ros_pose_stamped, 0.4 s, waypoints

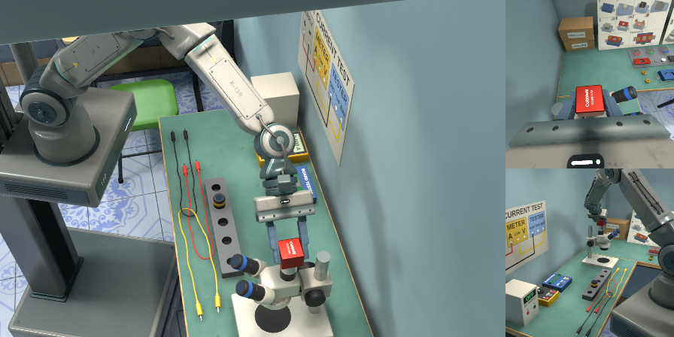R 664 -307 1077, 27 -72 -64, -94 -35 0, 46. Camera 686 -938 2056, -10 65 -75, 99 16 1
pose: {position: {x: 0.6643, y: -0.3065, z: 1.0774}, orientation: {x: 0.746, y: -0.515, z: 0.348, w: 0.240}}
gripper: {position: 0.0457}

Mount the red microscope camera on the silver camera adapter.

pose: {position: {x: 0.6644, y: -0.3066, z: 1.0774}, orientation: {x: 0.746, y: -0.515, z: 0.347, w: 0.240}}
gripper: {position: 0.0641}
